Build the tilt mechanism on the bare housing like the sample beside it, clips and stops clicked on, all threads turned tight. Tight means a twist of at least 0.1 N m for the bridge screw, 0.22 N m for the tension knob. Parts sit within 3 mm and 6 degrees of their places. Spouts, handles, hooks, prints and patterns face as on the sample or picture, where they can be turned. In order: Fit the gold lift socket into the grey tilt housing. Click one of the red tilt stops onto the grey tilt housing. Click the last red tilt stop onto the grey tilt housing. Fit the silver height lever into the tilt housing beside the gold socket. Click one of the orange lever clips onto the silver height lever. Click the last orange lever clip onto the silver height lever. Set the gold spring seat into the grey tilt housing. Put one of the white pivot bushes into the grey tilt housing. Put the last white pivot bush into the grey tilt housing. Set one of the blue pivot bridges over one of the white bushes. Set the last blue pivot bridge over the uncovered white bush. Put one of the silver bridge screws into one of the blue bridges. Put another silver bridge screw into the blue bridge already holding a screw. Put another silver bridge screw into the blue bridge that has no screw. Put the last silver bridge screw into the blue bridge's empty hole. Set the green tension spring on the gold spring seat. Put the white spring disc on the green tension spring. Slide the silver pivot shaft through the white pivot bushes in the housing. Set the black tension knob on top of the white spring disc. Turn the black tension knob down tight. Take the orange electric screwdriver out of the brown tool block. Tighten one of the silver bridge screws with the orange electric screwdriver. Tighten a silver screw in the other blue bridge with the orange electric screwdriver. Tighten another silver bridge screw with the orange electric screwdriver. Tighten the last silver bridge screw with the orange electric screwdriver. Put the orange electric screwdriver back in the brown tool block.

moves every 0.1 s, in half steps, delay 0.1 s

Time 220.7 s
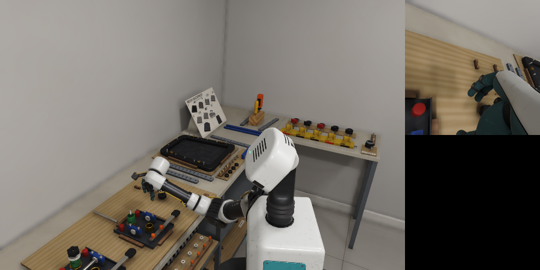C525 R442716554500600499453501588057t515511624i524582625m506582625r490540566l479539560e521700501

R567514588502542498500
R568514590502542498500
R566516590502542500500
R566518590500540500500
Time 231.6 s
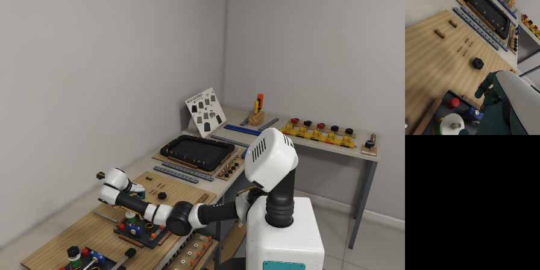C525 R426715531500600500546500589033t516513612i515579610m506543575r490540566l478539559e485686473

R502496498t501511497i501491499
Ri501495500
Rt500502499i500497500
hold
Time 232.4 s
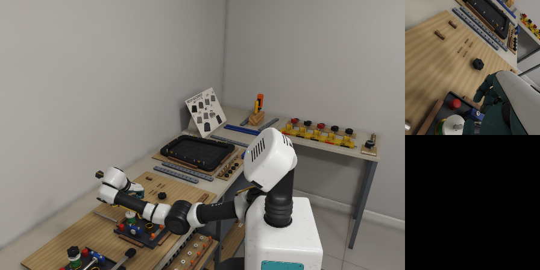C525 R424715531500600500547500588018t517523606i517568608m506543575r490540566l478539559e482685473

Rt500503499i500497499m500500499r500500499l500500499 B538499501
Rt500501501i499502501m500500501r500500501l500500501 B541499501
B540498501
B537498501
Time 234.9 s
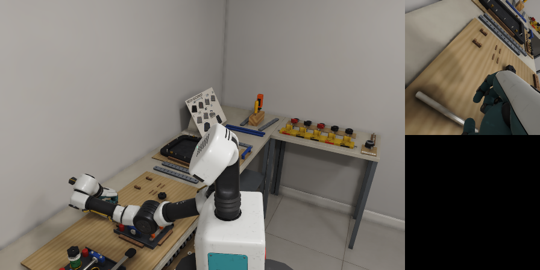C525 R394727535500600500546500589015t517525607i517568608m506543574r490540566l479539560e454689477

R505538497
R502516498
hold
hold
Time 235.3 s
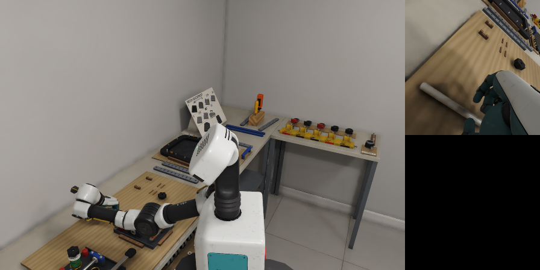C525 R395737535500600500547499588015t517525607i517568608m506543574r490540566l479539560e455691476

hold
R501502496t501505500i501494500
R501512496
R501518496i501494500
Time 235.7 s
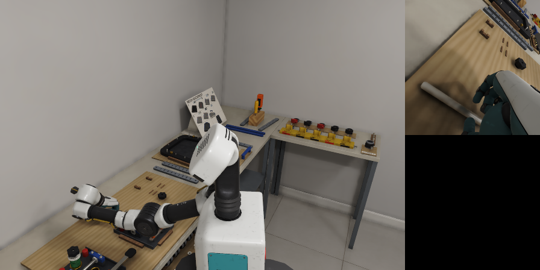C525 R395737535500600500547500588014t517526607i517567608m506543574r490540566l479539560e455690476

R503516496i501494499
R503510496500502502500t500501500i501494500
Rt500502500i501495500
Rt500503499i500495500
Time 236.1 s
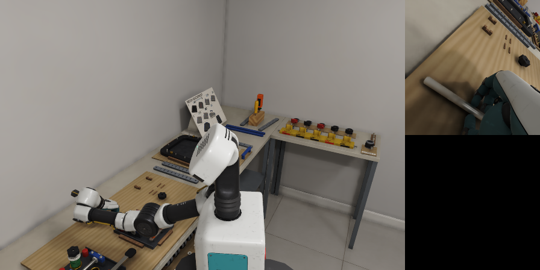C525 R394741535500600500548500588005t518531607i519558608m506543574r490540566l479539560e455690476

Rt500504500i500495500
Rt500500499i500499499
Rt501509496i502492495m500500498r500500498l500501499
Rt502518490i503484489m500500497r500500497l501500497
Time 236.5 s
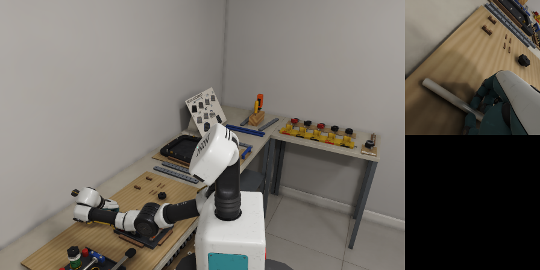C525 R394741535499600500548500588002t518532607i519556608m506543574r490540566l479539560e455690476

R502494498t503523486i504480485m500500497
R504484501m500500497r500500497l501500497
R506474503500498500500t503522486i504479484m500500497r500500497
R509468508500486500500t503522487m500500497r500500497l500500497
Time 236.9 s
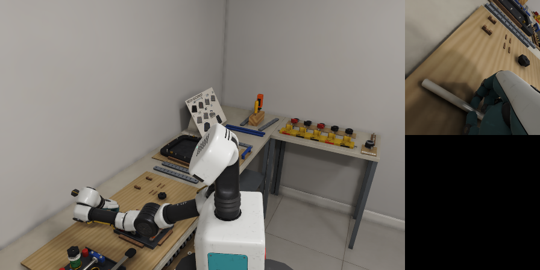C525 R394740535500600500548500588000t518536605i519555607m506543570r490540563l479539556e455690476

R511468508500472500500t503521487i505478484m500500497r500500497l500500498
R512470510500464502500
R512472510499460504500i505478483m500500497r500501497l500501498
R512474512499460504500
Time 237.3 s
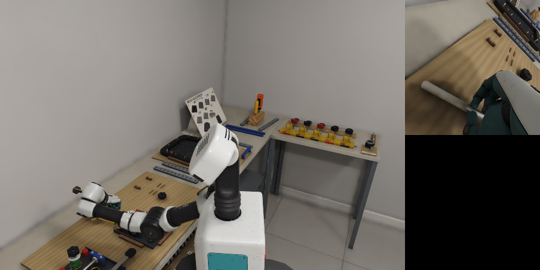C525 R396735537499600499531501595000t517536606i519555608m506543567r491540559l479539554e460696477

R512476512500458502500m500500497l500501498
R513474515500460502500m500501498r499501499
R515474517500458502500
R519472520499458504500
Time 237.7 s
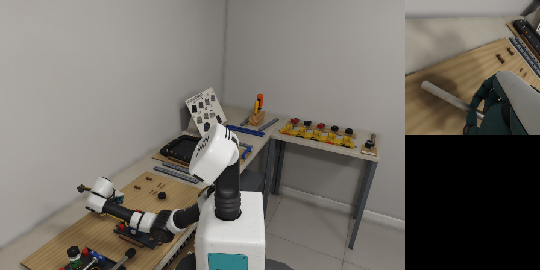C525 R398731540498600498504502600000t517536606i519555608m506544564r490541557l479540552e468703481

R521474520499458504500i505478482m500501499r500501499l500501499
R520472522499460504500
R522472525500460502500
R521470527500460502500
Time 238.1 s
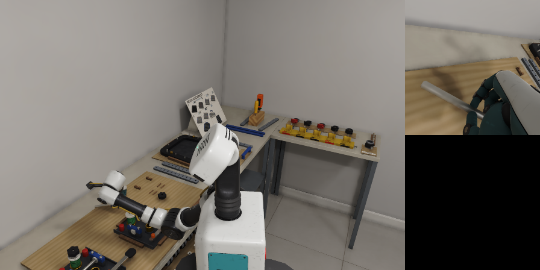C525 R402727545497600497477502597000t517536606i519555608m506545563r490542556l478541551e477706489

R523470529500458502500
R521472527499458504500
R522474525499458504500
R519478520499460504500
